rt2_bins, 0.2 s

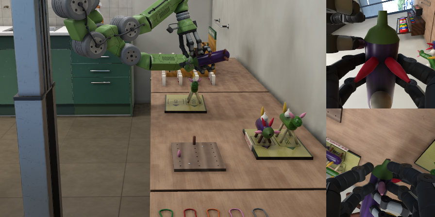R 553 85 318, 26 -16 -95, -39 88 -26, 19, tips 18 -17 146, 18 18 147, -18 17 146, -18 -17 146. L 619 98 290, 23 -94 23, 23 -18 -96, 39, tips 19 28 146, 18 -27 146, -18 -29 146, -18 30 146. Base. Camera 357 -1936 646, 3 96 -27, 100 -3 0

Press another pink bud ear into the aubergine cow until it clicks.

0 126 131 139 128 128 128 217 128 128 128 128 128 128 128 128 128 128 128 128 128 128 128 128 128 128 207 128 128 128 128 128 128 128 128 128 128 128 128 128 128 128
